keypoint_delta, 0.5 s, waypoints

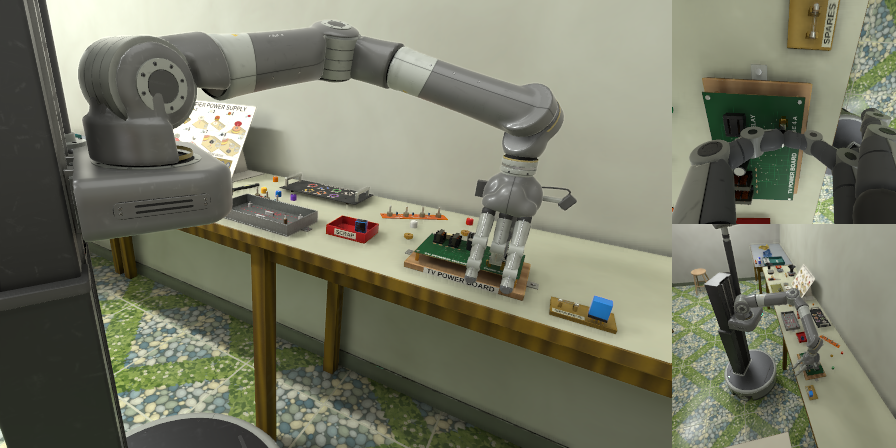R 340 314 675, 0 100 0, -50 0 -86, 0, tips 0 -12 157, 30 107 171, 0 8 160, -30 107 171. Camera 1171, 2 36 93, 100 -5 0

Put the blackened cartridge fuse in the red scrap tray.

R462456526500499517511501513t500512493i500494503m500479486r500490505
